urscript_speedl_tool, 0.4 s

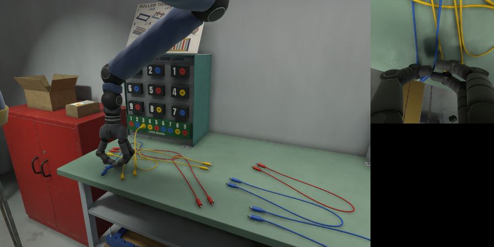R -281 431 774, -2 99 -11, 99 0 -12, 0, tips 0 -11 158, 15 16 159, -15 6 160. Base. Camera 464, 0 31 95, 100 -1 0

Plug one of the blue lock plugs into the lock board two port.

speedl(in_tool([0.015, -0.036, -0.007, 0.00, 0.00, 0.00]), a=5)
rq_move(255)
set_thumb([0.000, 0.000, 0.000])
set_index([0.000, 0.000, 0.000])
set_middle([0.000, 0.000, 0.000])
set_base([0.000, 0.000, 0.000])
